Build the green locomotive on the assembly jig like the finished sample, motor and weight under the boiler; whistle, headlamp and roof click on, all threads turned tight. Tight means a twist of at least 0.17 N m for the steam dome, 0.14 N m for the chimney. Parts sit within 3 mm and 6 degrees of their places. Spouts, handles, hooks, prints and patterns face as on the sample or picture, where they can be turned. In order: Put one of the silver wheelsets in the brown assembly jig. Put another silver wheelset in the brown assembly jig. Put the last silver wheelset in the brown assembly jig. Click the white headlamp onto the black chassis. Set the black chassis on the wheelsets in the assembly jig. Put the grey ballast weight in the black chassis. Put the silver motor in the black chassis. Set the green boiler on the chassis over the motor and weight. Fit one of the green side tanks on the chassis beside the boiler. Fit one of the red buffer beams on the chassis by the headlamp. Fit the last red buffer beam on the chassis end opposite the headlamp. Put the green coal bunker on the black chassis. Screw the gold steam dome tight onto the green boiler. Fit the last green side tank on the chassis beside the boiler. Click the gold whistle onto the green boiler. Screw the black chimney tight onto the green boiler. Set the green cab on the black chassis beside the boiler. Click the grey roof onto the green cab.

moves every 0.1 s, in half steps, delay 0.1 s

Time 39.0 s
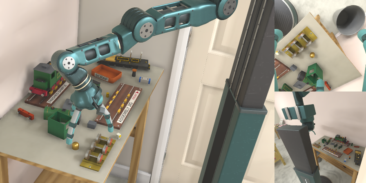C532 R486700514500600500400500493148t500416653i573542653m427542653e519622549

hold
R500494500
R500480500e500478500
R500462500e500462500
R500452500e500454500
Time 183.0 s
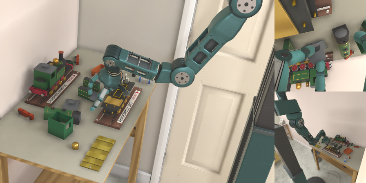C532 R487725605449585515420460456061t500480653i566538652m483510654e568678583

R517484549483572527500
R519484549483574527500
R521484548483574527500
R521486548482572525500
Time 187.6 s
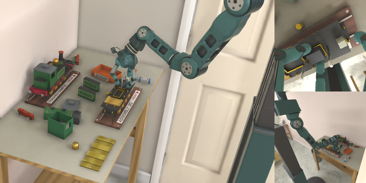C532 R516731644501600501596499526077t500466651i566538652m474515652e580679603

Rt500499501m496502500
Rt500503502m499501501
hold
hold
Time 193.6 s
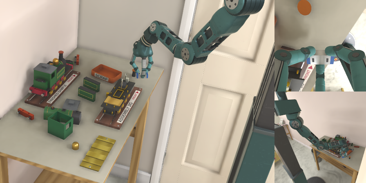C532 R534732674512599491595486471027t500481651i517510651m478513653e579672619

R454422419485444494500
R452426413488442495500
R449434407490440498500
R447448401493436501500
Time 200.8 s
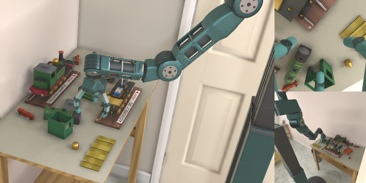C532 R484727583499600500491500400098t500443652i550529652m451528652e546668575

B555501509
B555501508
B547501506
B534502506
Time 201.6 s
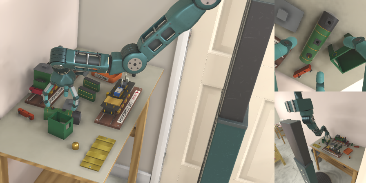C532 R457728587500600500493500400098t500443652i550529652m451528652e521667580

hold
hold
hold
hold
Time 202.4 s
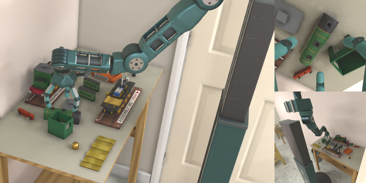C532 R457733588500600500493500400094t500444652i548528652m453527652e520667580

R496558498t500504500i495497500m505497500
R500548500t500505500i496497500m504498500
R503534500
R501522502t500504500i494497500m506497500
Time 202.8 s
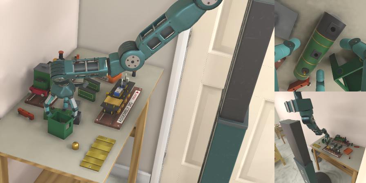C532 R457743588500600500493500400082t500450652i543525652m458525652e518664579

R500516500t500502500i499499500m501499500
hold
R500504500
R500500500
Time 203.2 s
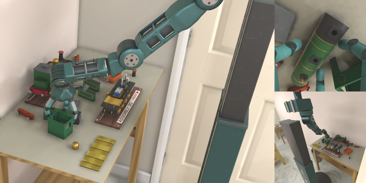C532 R457745588500600500493500400078t500452652i541524652m459524652e516663579

hold
Rt500503500i498499500m502499500
Rt500508500i493496500m507496500
Rt500512500i490494500m510494500
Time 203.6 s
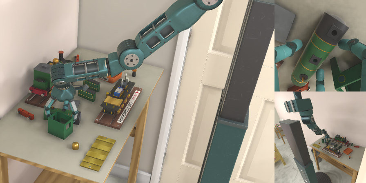C532 R457745588500600500493500400073t500456653i539522652m461522652e517664579

Rt500512500i490494500m510494500
Rt500502500i498499500m502499500
R500500500t500505498i493496498m507496498
Rt500512496i486492495m515491495
Rt500516495i481489493m519489493
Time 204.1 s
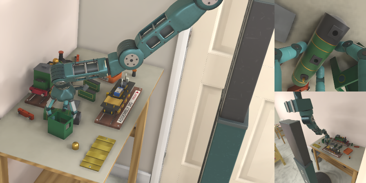C532 R457745588500600500493500400056t500463652i531518652m469518652e516663579

Rt500516495i484491494
Rt500520494i485491495m517489494
Ri486491495m516490494
Rt500519494i486491495m515490494
Ri486491495m515489494
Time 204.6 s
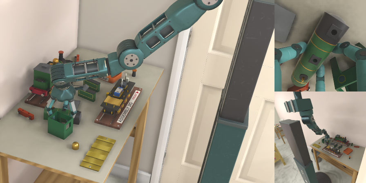C532 R457745588500600500493500400050t500463652i527516651m472516651e516663579

Ri487490495m515489494
Ri487490495m515489494
Ri487490495m514489494
Ri487489495m514488494
Ri487489495m514488494
Ri488489495m514488494
R500498500i488489495m513487494
R500486500i488488494m513487494
R500474500500502500500i488488494m513487494
R503468503499510506500i488488494m513486494
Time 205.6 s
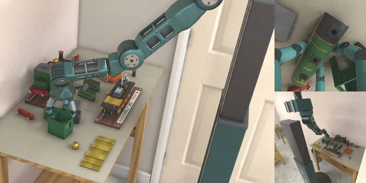C532 R457743588500600500492500400050t500463652i527516651m472516651e518664579

R507468505499520511500i489487495m513486494
R512472511499536521500i489487495m512486494
R514476514501550530500i489487495m512486494
R521480519501560536500i489487495m512486494
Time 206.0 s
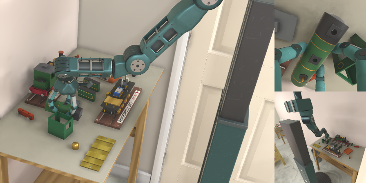C532 R458737590486599502469497405050t500463652i527516651m473516651e526671581

R526478522497566541500i489487495m512485494
R533478525494566543500i490487495m511485494
R536478528494566543500i490487495m511485494
R540478529493566545500i490487495m511485494
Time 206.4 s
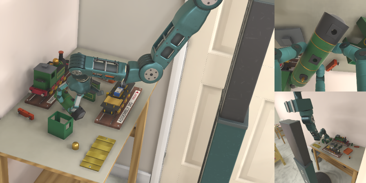C532 R464732595460591512433480429050t500463652i527516651m473516651e540679584

R542478533491566546500i490486495m511485494
R545478533490566544500i491486495m510485494
R547476532487566544500i491486495m510485494
R548474533485566541500i491486495m510485494
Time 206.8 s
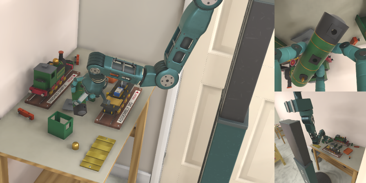C532 R472727602443576530419451468050t500463652i527516651m473516651e556684586

R549474535483568540500i491486495m510485495
R548474533482570535500i492486495m509485495
R549474532480570532500i492486495m509485495
R548474533479570531500i492486496m509484495
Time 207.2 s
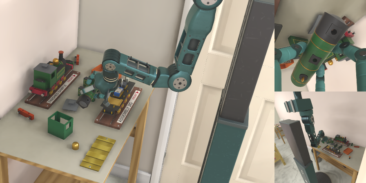C532 R483722609444566549430430514050t500463652i527516651m473516651e567686588

R547474532479572531500i492486496m509484495
R545476530477572529500t500520494i493486496m509484495
R545478530476572528500i493485495m509484495
R543480530475572526500i493485495m508484495
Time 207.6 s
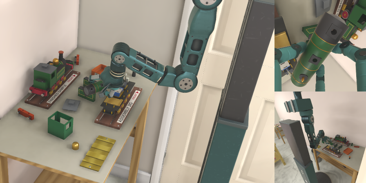C532 R493717616459565564463424554050t500463652i527516651m473516651e572686588

R537480529475572526500i493485496m508485495
R533482527476570528500i493485496m508485495
R533484527476570528500i493485496m508485495
R532486526473570527500i493485496m508485495
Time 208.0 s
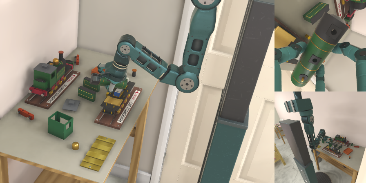C532 R501714621480571567511433574050t500463652i527516651m473516651e574686588

R529484526473570527500i493485496m509485495
R526486525475570526500i493485496m509485495
R526488525475570526500i493485496m509485495
R526492525472570526500i493485495m508485495
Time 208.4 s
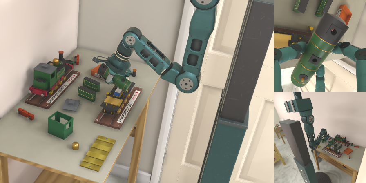C532 R507711626498581558559454567050t500463652i527516651m473516651e575686588

R525496524471570524500i493485495m509485495
R523500522471570524500i493485495m509485495
R522504521471570524500i493485496m509485495
R521510519468568521500i493485496m509485495
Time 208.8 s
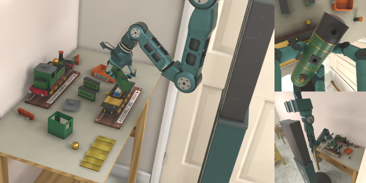C532 R512712631507593537591479535050t500463652i527516651m473516651e575686587

R517514517467566520500i493485496m509485495
R513516515468562518500i493485496m509485495
R511518514471556519500i493485496m509485495
R509518511474550516500i493485495m509485495
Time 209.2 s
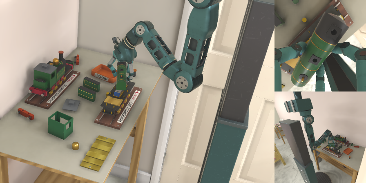C532 R515715633505599512600496494050t500463652i527516651m473516651e575686587

R509518508479540512500i493485495m509485495
R505524503486526509500t500520493i493485495m509485495
R503532500493512504500i493485496m509485495
R500532500498504501500i494485496m509485495
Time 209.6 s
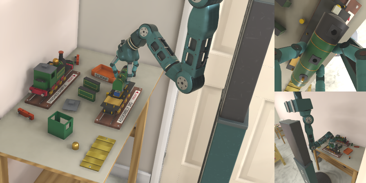C532 R516721634499600500596500473050t500463652i527516651m473516651e577686585

R501526502i494485496m509485495
R500514500i493485496m509485495
R500504500i493485496m509485495
Ri493485496m509485495
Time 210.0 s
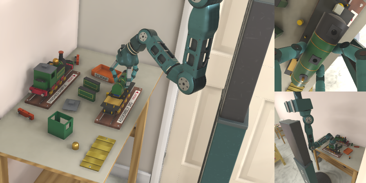C532 R516724634499600500596501473050t500463652i527516651m473516651e577686584

Ri493485496m509485495
Ri493485496m509485495
Ri493485496m509485495
R500500500i493485496m509485495
R500504500500502500500i493485496m509485495
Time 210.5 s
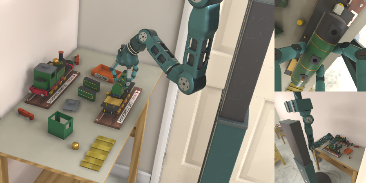C532 R516724634499600500596501473050t500463652i527516651m473516651e578686584

R500508500i493485496m509485495
R500510500i493485496m509485495
R500512500i493485496m509485495
R500512500i493485496m509485495
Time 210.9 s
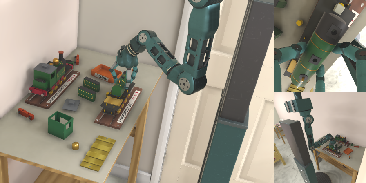C532 R516726634499600500596501473050t500463652i527516651m473516651e578686584

R500510500i493485496m509485495
R500510500i493485496m509485495
R500510500i493485496m509485495
R500508500i493485496m509485495
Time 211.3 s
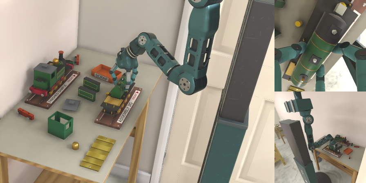C532 R516729634499600500596501472050t500463652i527516651m473516651e578686583

R500506500i493485496m509485495
R500504500i493485496m509485495
Ri493485496m509485495
Ri493485496m509485495
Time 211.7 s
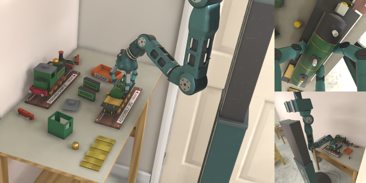C532 R516730634499600500596501473050t500463652i527516651m473516651e579686583

Ri493485496m509485495
R500502500t500517495i494488497m508488496
R500500500t500507498i498495499m503494499
Rt500499500i501500500m499500500
Rt500499500
Rt500499500i502501500m499501500
Rt500499500i502501500m498501500
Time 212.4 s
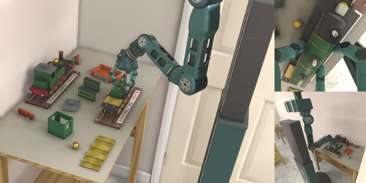C532 R516730634499600500596501473055t500460653i529517651m471517652e579686583

Rt500497500i505503500m495503500
Rt500490500i513507501m487507501
Rt500485500i516509501m484509501
Rt500483500i517510501m483510501
Rt500485500i515509500m485509500
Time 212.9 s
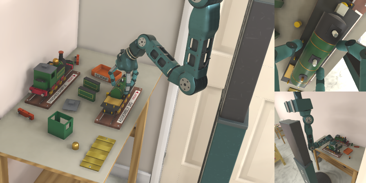C532 R516730634499600500596501473084t500447653i542524653m458525653e579686583

Rt500492500
hold
hold
hold
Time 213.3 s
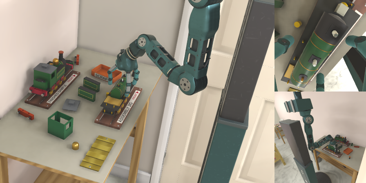C532 R516730634499600500596501473109t500437653i554531652m445532653e579686583

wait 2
R500498500
hold
R500496500
R500494500
R500488500
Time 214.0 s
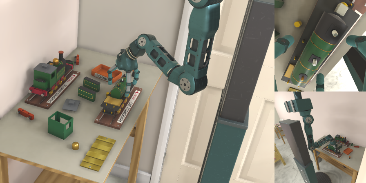C532 R516730634499600500596501473109t500437653i554531652m445532653e578686583

R500478500
R497462500500494497500
R492446499502484493500
R469440497503464487500
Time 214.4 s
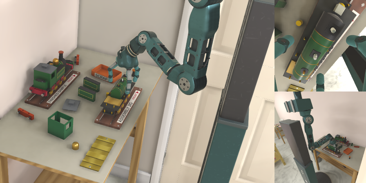C532 R515724634500600501597500475109t500437653i554531652m445532653e576686586

R445444493500444482500
R420466491496428480500
R405492488492418484500
R400518486488416489500
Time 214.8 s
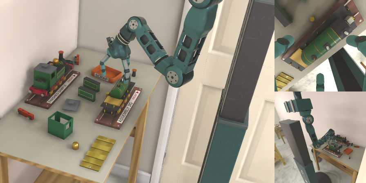C532 R503715633512599503598488517110t500437653i554531652m445532653e558684600

R402534485489418496500
R415546485490428503500
R426550486491438508500
R441552489492450512500
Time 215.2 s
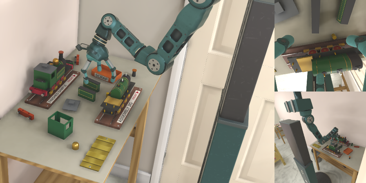C532 R483723629512599503570489571110t500437653i554531652m445532653e543678607

R451550491493458514500
R464544494494466515500
R471538496496472514500
R482530497498482510500
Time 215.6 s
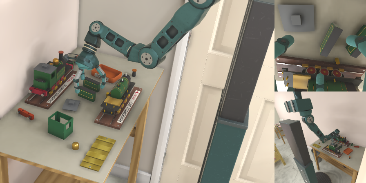C532 R475732628504600501551497586110t500437653i554531652m445532653e538675609

R489522499497490505500
R496514498498494501500
hold
R500500500501500502500
